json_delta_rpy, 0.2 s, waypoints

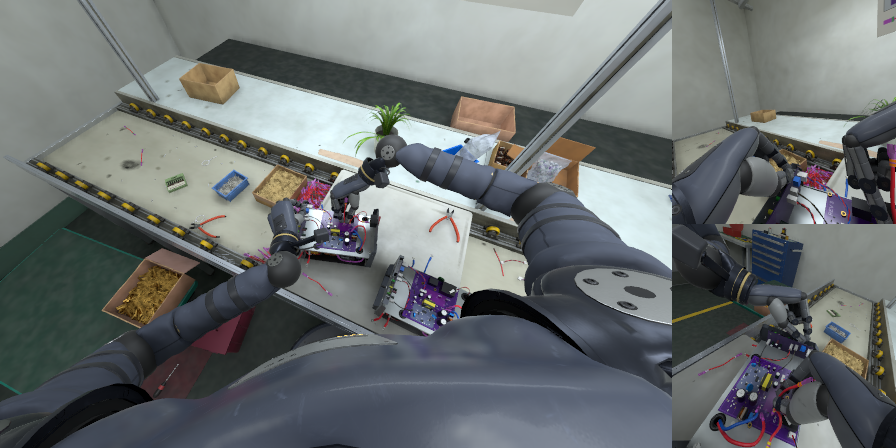R 438 -114 185, -37 8 -93, 37 93 -6, 0, tips 16 39 124, 16 53 126, 6 44 70, -10 41 62, -22 40 56. L 483 -2 208, 57 -41 -71, -82 -34 -46, 0, tips 16 -45 124, 16 -55 126, 7 -45 65, -10 -42 58, -21 -41 53. Base. Head -13 60. Camera 115 -15 731, 49 -11 -86, -23 -97 0

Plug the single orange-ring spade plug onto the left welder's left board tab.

{"right": {"position": {"x": 0.1, "y": 0.0, "z": -3.7}, "rotation": {"roll": 0.0, "pitch": 0.1, "yaw": 0.0}, "thumb": {"thumb_x": -0.1, "thumb_y": 8.0, "thumb_z": -2.7}, "index": {"index_x": 1.6, "index_y": -8.0, "index_z": -2.7}, "middle": {"middle_x": 0.0, "middle_y": 0.0, "middle_z": -0.1}, "ring": {"ring_x": -0.1, "ring_y": -0.3, "ring_z": 0.0}, "little": {"little_x": 0.3, "little_y": 0.1, "little_z": 0.4}}, "left": {"position": {"x": 0.6, "y": -0.1, "z": -2.0}, "rotation": {"roll": 0.1, "pitch": 0.1, "yaw": 0.0}, "grip": 0.01, "thumb": {"thumb_x": -0.7, "thumb_y": -4.7, "thumb_z": -1.6}, "index": {"index_x": 1.5, "index_y": 8.0, "index_z": -2.6}, "middle": {"middle_x": 0.0, "middle_y": 0.5, "middle_z": 0.3}, "ring": {"ring_x": -0.1, "ring_y": 0.0, "ring_z": -0.4}, "little": {"little_x": 0.4, "little_y": -0.1, "little_z": 0.1}}}
